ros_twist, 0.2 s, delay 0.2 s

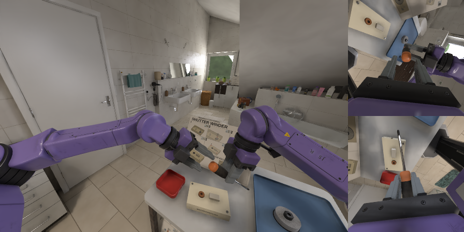R 469 -92 249, -6 23 -97, -97 -26 0, 29. L 446 -5 314, 20 -76 -62, 17 -59 79, 47. Base. Camera 141 21 588, 90 21 -38, 23 -97 0

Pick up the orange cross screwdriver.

right_twist: {linear: {x: 0.000, y: 0.000, z: 0.000}, angular: {x: 0.00, y: 0.00, z: 0.00}}
right_gripper: {position: 0.019}
left_twist: {linear: {x: 0.021, y: -0.087, z: -0.073}, angular: {x: 0.00, y: 0.00, z: 0.00}}
left_gripper: {position: 0.047}
cmd_vel: {linear: {x: 0.000, y: 0.000}, angular: {z: 0.00}}
